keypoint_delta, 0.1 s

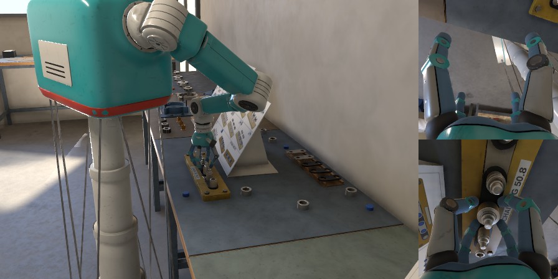R -24 555 1285, 0 100 0, -93 0 37, 45, tips 0 -29 123, 28 0 123, 0 30 123, -29 0 123. L -234 375 1505, -1 100 -1, 95 1 -30, 126, tips 0 73 123, 73 0 123, 0 -73 123, -73 0 123. Base. Camera 597, 0 34 94, 100 1 0

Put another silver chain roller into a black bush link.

R500499500504499498496499502t500499500i501500500m500501500r500500500 L500500500
